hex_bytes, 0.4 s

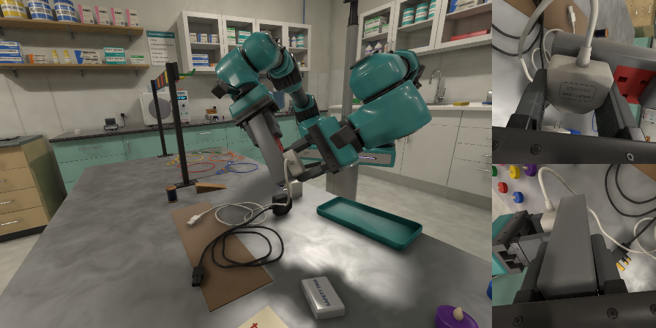R 40 82 470, 32 76 -56, -83 51 22, 35. L 98 135 432, -84 50 21, -32 -77 55, 49. Camera 292, -2 29 96, 100 6 0

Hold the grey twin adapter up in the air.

7FF81A80574D8037FBFD180A802755800800800939
